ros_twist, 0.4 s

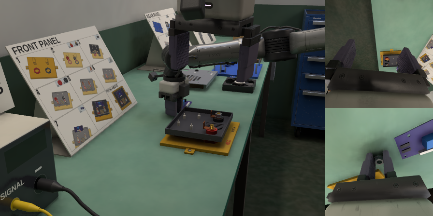R 617 -440 16, 0 0 -100, -53 -85 0, 20. L 547 114 294, 1 -5 -100, 87 -49 4, 94. Camera 585 619 410, 6 -94 -34, -100 -7 0

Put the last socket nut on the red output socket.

right_twist: {linear: {x: 0.000, y: 0.000, z: 0.020}, angular: {x: 0.00, y: 0.00, z: 0.00}}
right_gripper: {position: 0.009}
left_twist: {linear: {x: 0.000, y: 0.000, z: 0.000}, angular: {x: 0.00, y: 0.00, z: 0.00}}
left_gripper: {position: 0.094}
